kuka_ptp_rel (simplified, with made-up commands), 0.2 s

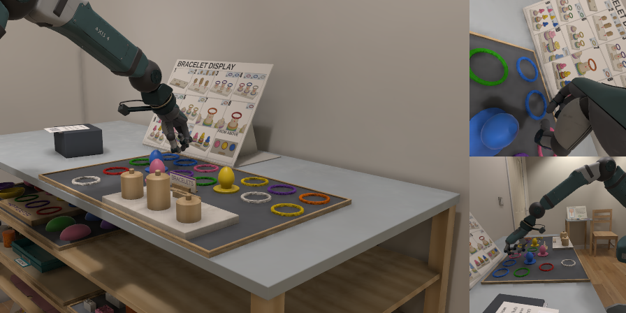R joints -49 39 85 17 -25, 508 507 844, 24 -11 -96, 37 93 -1, 6, tips 17 32 106, 18 62 108, 6 43 74. Torso joints 488. Base. Camera 551 -781 1135, 7 97 -23, 100 -7 0

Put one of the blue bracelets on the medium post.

PTP_REL {A1 -0.29, A2 2.13, A3 -0.94, A4 -1.18, A5 0.22}
GRIP(5.9)
